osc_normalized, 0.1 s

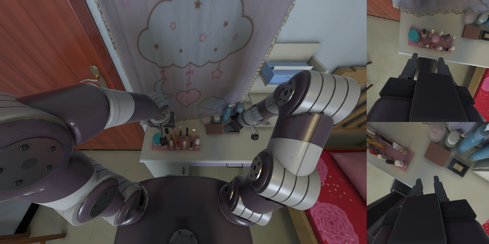R 411 -242 948, 29 26 -92, 64 -77 -1, 31. L 347 78 1058, 34 -1 -94, -1 -100 0, 52. Base. Head 0 54. Camera 14 -1 1552, 58 0 -81, 0 -100 0

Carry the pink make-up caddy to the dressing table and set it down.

done
